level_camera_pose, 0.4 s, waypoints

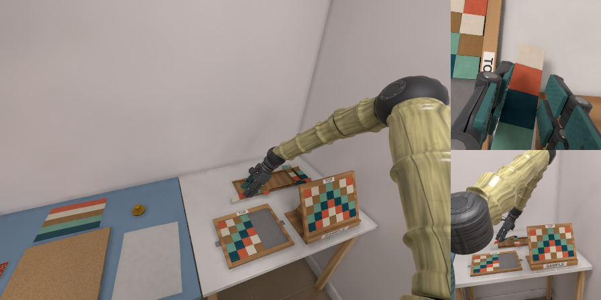R 111 693 670, -51 86 -6, -13 -1 99, 37. Base. Camera 802, 0 56 83, 100 0 0
R528673418449586494487499599037 B500500500

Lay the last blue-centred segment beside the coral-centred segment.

R532673406453578458434500575030
